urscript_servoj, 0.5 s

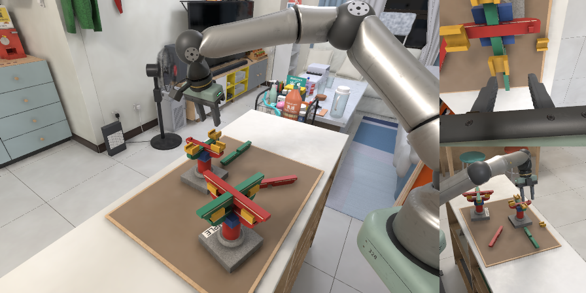R joints -99 -56 -109 84 -67 90 -49, 428 -432 964, -22 -21 -95, 69 -73 0, 44. Torso joints 477. Camera 524 233 1283, -16 -84 -53, -98 18 1
servoj([-1.7307, -0.9820, -1.8989, 1.4582, -1.1697, 1.5656, -0.8555])
rq_move(152)
set_torso([0.477])

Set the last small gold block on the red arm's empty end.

servoj([-1.7365, -1.2054, -1.8844, 1.1526, -1.1423, 1.4696, -1.0943])
rq_move(143)
